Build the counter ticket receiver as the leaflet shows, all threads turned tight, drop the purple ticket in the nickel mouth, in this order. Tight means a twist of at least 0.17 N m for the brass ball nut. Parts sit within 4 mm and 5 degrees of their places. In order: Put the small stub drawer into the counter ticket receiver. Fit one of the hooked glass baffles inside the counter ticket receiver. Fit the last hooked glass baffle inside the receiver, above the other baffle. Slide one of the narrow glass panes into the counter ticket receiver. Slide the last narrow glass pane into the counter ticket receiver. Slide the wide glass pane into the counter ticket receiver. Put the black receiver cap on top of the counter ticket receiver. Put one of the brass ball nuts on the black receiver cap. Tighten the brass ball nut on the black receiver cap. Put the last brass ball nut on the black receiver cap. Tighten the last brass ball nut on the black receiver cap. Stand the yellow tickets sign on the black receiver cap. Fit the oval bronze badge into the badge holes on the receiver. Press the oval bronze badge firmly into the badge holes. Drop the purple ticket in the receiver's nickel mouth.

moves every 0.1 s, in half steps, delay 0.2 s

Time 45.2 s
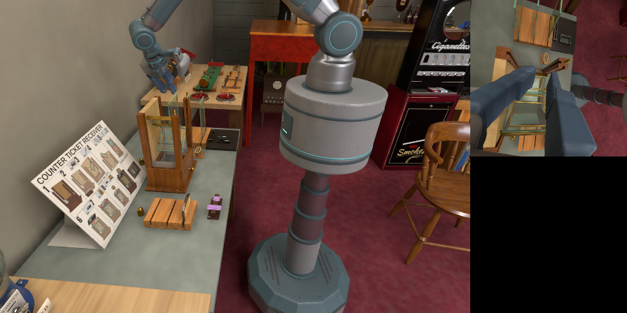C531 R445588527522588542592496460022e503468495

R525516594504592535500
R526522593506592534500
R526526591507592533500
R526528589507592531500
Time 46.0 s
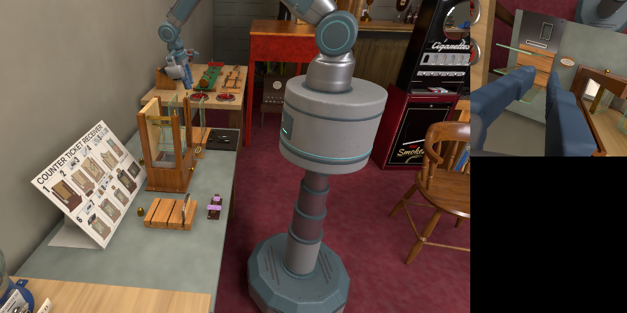C531 R455599567519597518472523407022e508473527

R525532580504594523500
R522534578502594522500
R521536571499592520500
R516534556497584517500
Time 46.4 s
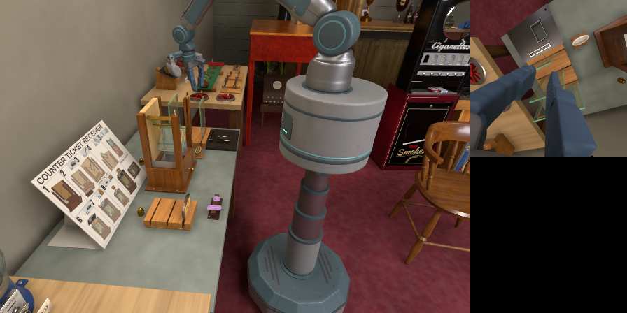C531 R460608587511599507410513458022e512479541

R513530539497572514500
R508524522498552512500
R505514512497534508500
R504506504498516504500
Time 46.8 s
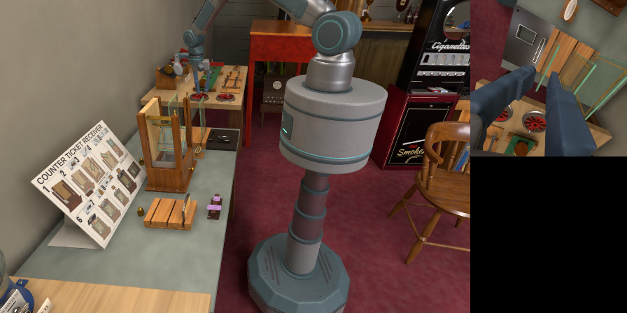C531 R462614595504600501400504501022e515485550

hold
hold
hold
hold
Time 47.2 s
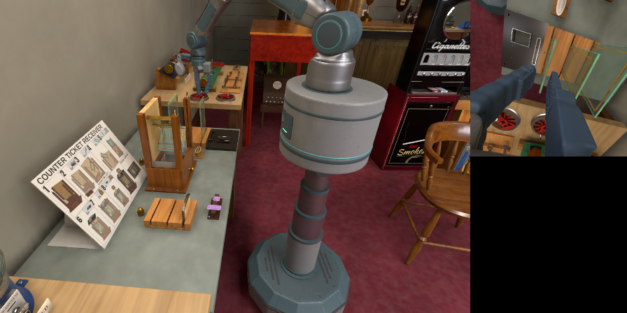C531 R462616596502600499400502509022e515486551

hold
R503496494
hold
hold
hold
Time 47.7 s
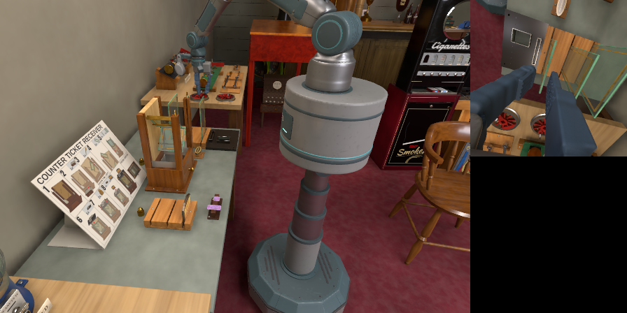C531 R463616595502600500400502508022e515485551

R502520496500502498500
R501542492
R501550492
R504544496
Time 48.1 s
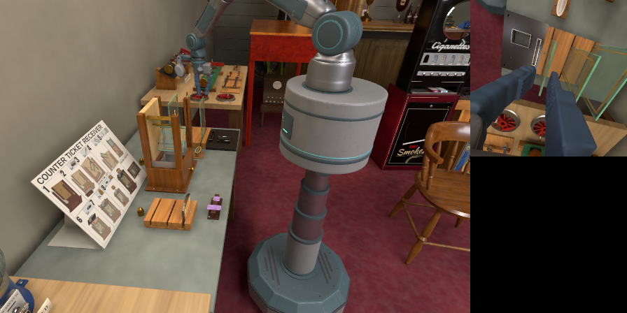C531 R463620594503600499400503509022e514489551

R508532497
R508520499
R506508497
hold
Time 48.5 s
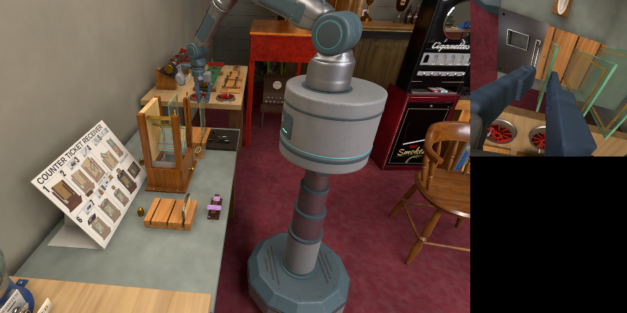C531 R463628594503600499400503509022e512494553

R502496498
hold
R502496498500500500478
hold
hold
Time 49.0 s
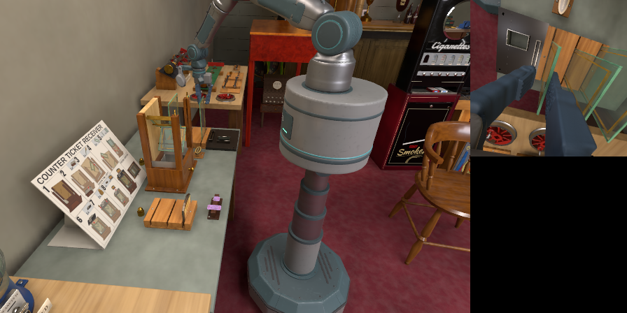C531 R463629594503600499400503509022e512494553

hold
R504494498
R504480498
R502460498500498500500
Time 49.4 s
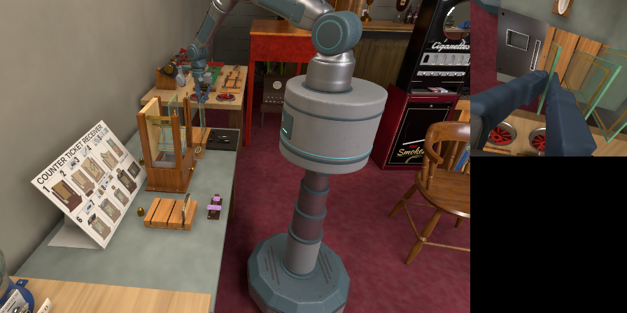C531 R463629594503600499400503509003e512494553

R502438496500494500500
R499424490500488500500
R494404470498474498500
R490394452498460498500
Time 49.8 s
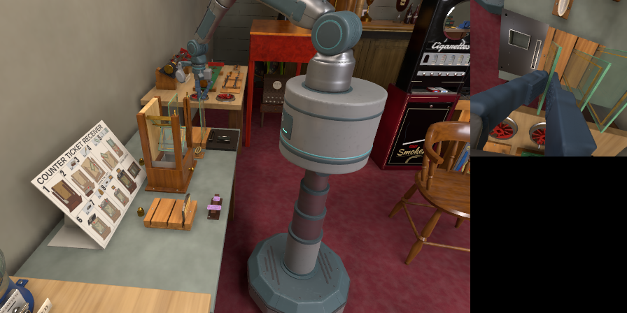C531 R463618593502600499400502505003e514486550

R487392438498452500500
R485394430498452500500
R481396429498454500500
R481396430498454499500
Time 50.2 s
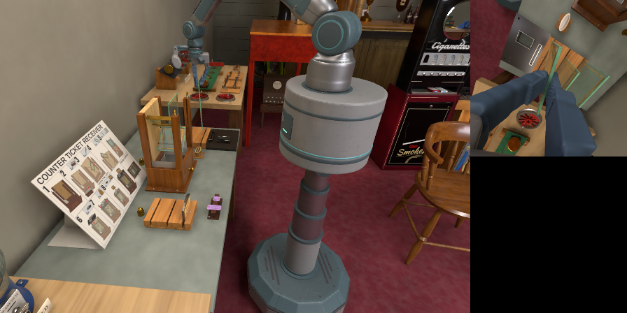C531 R461598583503600499403503476003e518469540

R480396430498454499500
R479396429498452499500
R477396430497450501500
R473396433499450502500
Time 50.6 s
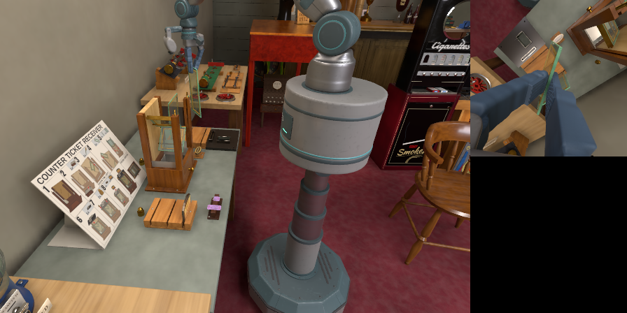C531 R456577569504600499417503445003e522456528

R471396434499450501500
R470396432499450501500
R469398433500450503500
R469402430499450503500
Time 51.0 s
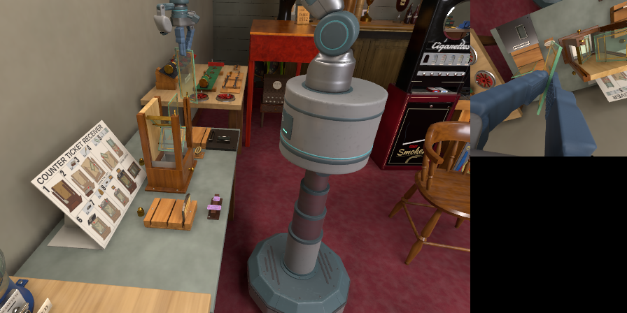C531 R450555554503600500443502418003e527448517

R470414430497454504500
R472432431497458503500
R479464441497466503500
R485492456499476504500
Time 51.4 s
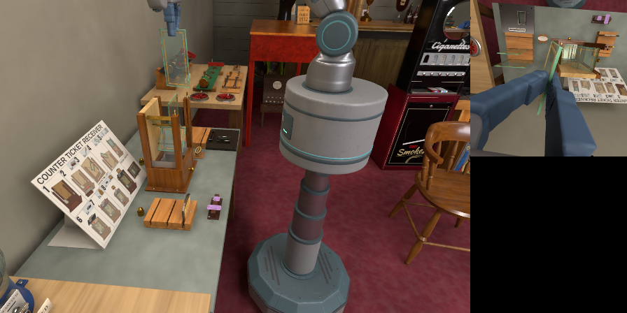C531 R443536540501600499476500403003e529444510

R495512477498488502500
R501518492
R502516500
R502510500
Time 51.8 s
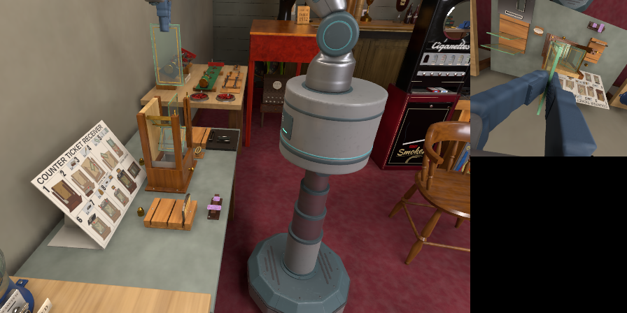C531 R440536532500600498491498400003e528445508

hold
hold
hold
R506514495
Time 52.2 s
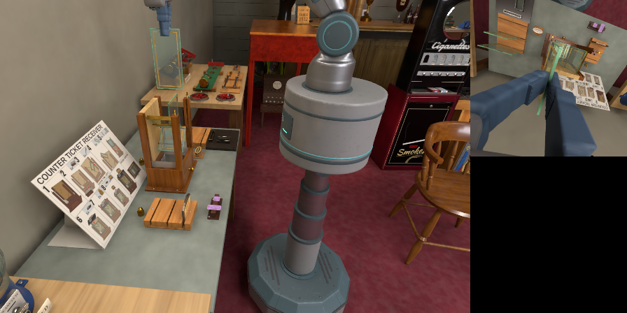C531 R439538532500600498491498400003e527445508

R505530494502500500500
R505532494
R502524496
R504518498
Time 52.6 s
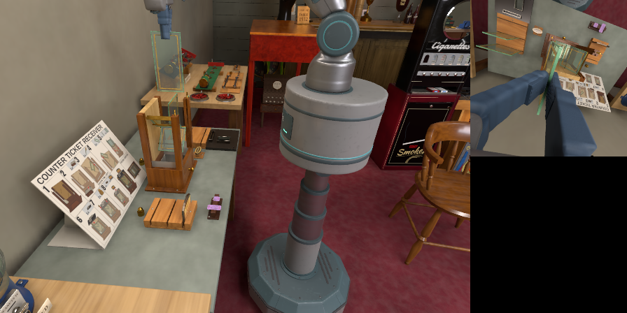C531 R440543532500600499491499400003e526446508

R504512498
R504508498
R504508498
hold
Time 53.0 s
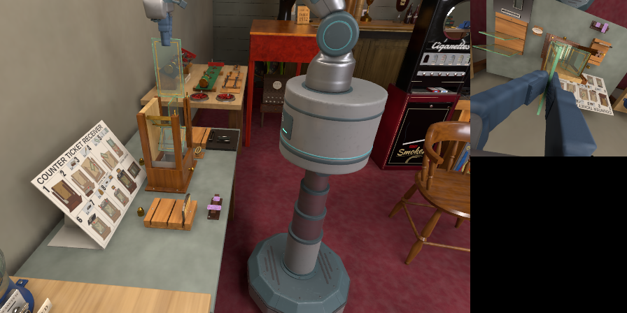C531 R440547532500600499491499400003e525447508

hold
hold
R502520498
R502548498
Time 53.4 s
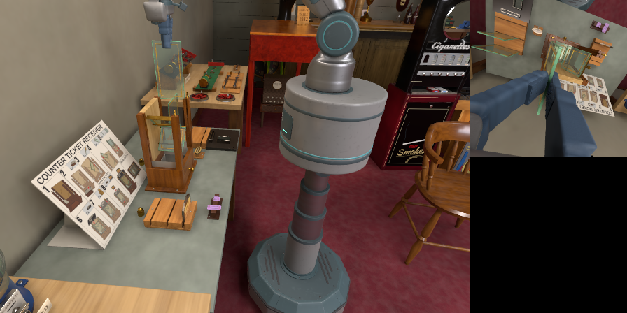C531 R440549532500600499491499400003e525447508

R504572498
R504580498
R506586497
R504586498
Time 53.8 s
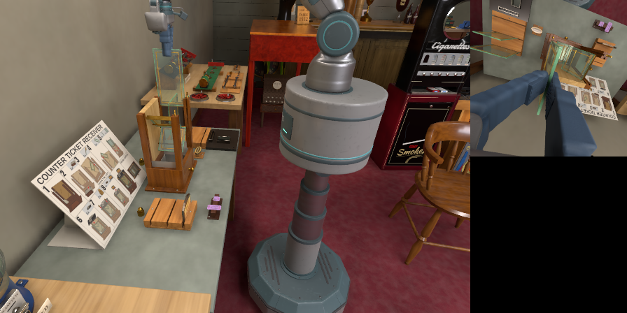C531 R440561532500600499491499400003e520451510

R502586498
R502586498
R504586498
R506582497
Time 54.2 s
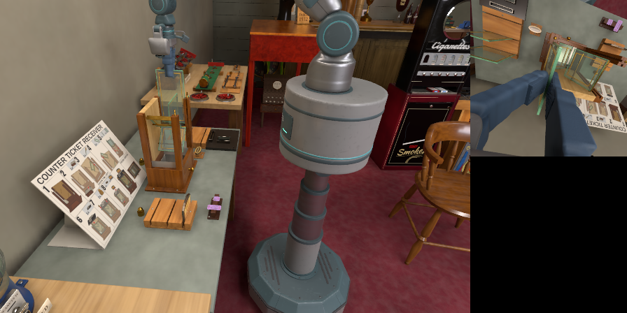C531 R440583532500600499491499400003e512459512

R504570498
R504554498
R504536498
R504522498
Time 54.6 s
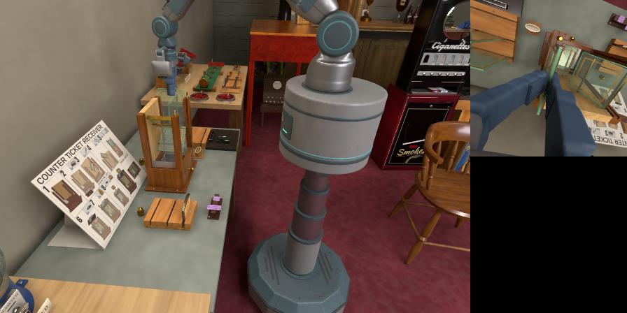C531 R440598532500600499491499400003e506468514

R504514498
R504510498
R504504498
R504500498
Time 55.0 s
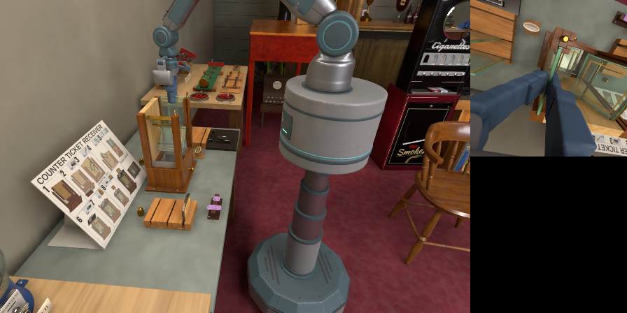C531 R440604532500600499491499400003e504471514

hold
hold
R504500498500500500512
hold
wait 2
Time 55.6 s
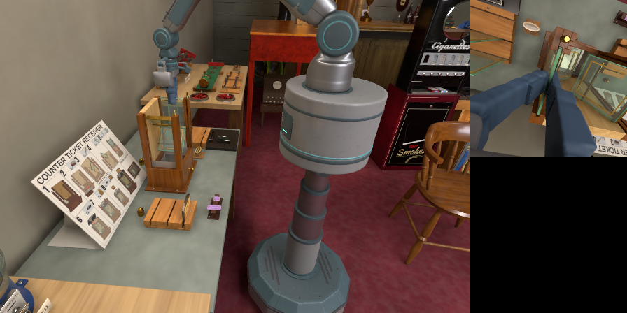C531 R440604532500600499491499400003e504471514

hold
hold
R502484498
R502466496
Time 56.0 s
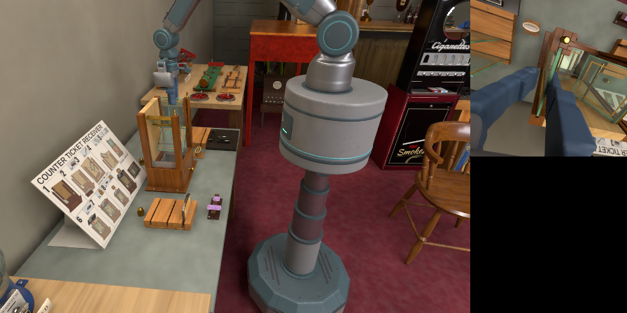C531 R440605532500600499491499400018e504471514

R502450502500508500500
R503440516500520498500
R505454548500540498500
R506484588500562498500
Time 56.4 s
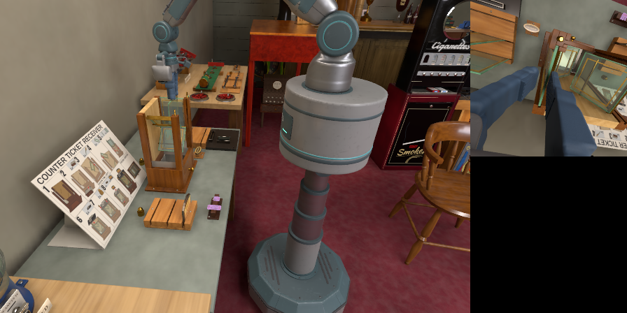C531 R441596533501600499484499401018e508466514

R507516612501574498500
R506532618502574499500
R509536615503572498500
R510538614504572499500
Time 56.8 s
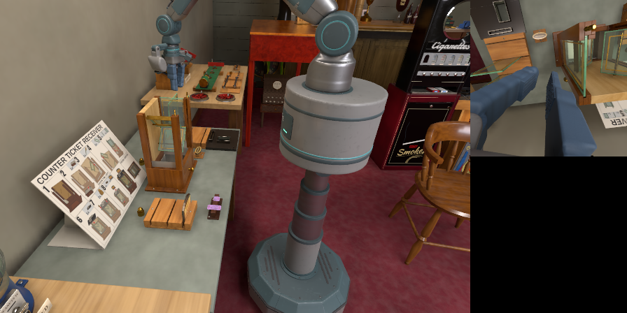C531 R441597555502600498438500421018e508472526

R508538612504574501500
R507540612504574501500
R508540604504568500500
R508540588504562501500
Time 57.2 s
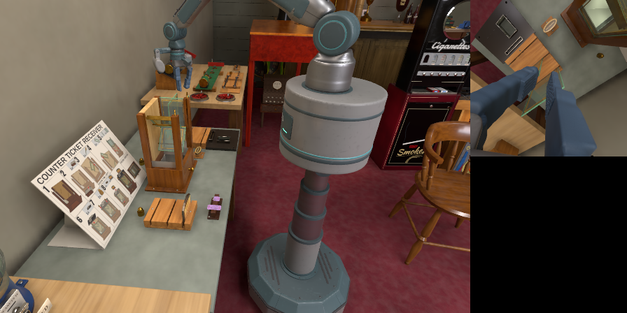C531 R443606580502600499406502465018e507485540

R507534565504552501500
R505528541502538500500
R502520518502524500500
hold
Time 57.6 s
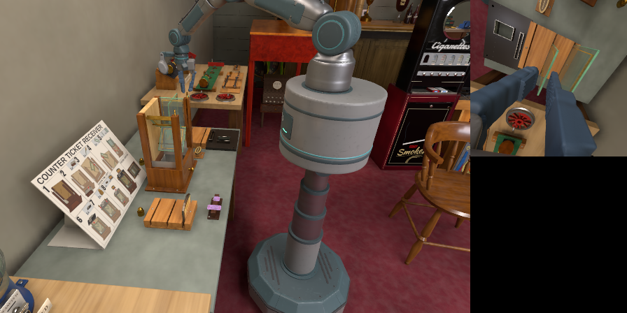C531 R444614595503600499400503504018e507498548

R502498498
hold
hold
R500520498498500500500
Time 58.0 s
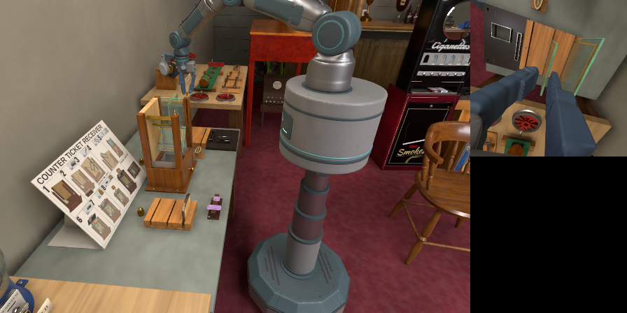C531 R443616596503600500400503509018e507499549

R496542498
R498550498
R502542498
R506530497
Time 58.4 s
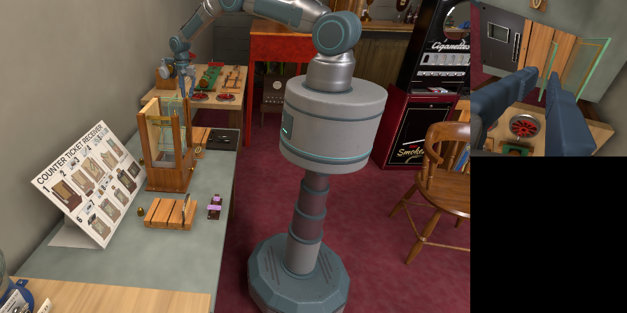C531 R443625596503600499400503509018e506506550

R508518497
R506508497
hold
hold
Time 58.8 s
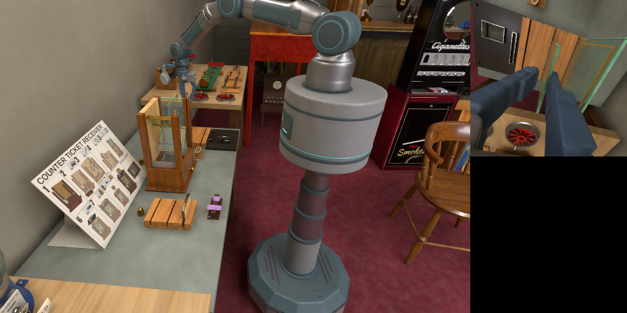C531 R443629596503600499400503509018e505510550

hold
R502496498500500500482
hold
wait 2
R504496498
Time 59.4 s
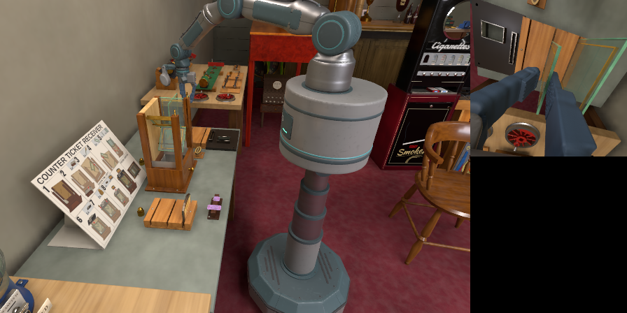C531 R443629596503600499400503509003e505510550

hold
R504486498
R504470498
R502446496500498500500
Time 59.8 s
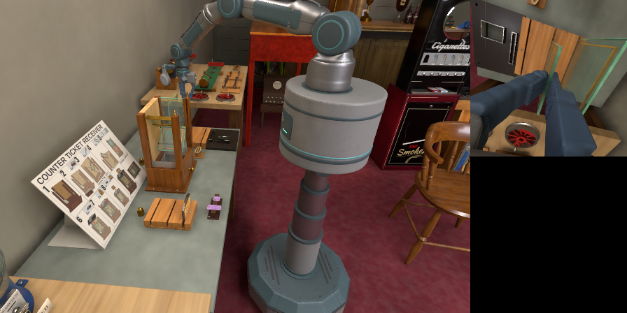C531 R443629596503600499400503509003e506509550

R501426492502494500500
R500410480502482498500
R497398462502468498500
R495388446500462498500
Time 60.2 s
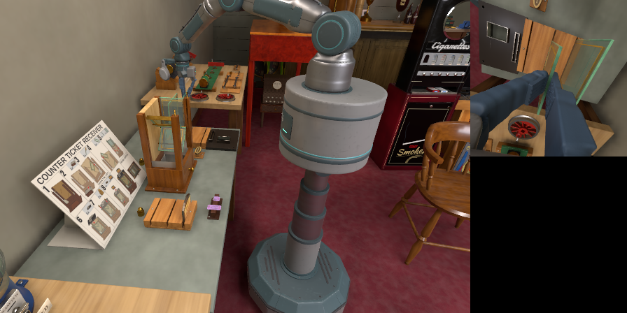C531 R443615594503600500400503502003e507498548

R493386436500460498500
R492388433500460498500
R492392429500460498500
R491392429501460498500
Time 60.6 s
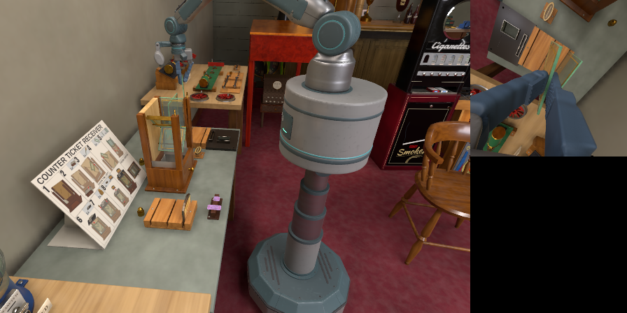C531 R442594584504600502403504477003e510478538

R492392427501462498500
R492392426501462498500
R492394423500460500500
R493398422498460499500
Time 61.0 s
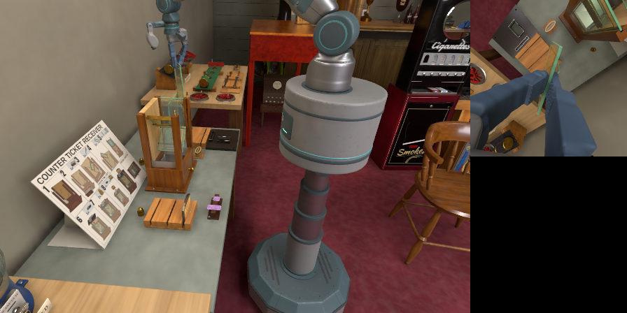C531 R439569567504600504416505446003e515463526

R493398420500462497500
R492404413500464497500
R491412405500464500500
R493426397498466501500
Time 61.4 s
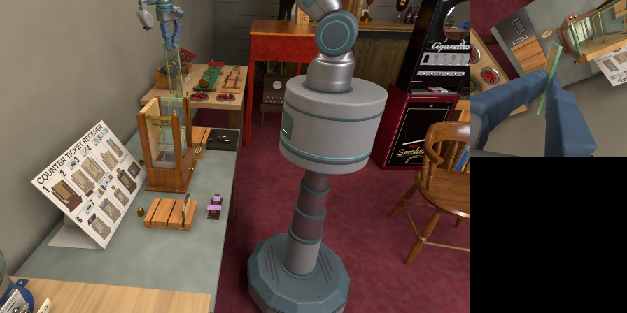C531 R437548550504600505435506425003e520453515

R499438388496470501500
R500452380494472502500
R500464377495472503500
R503472375496472502500
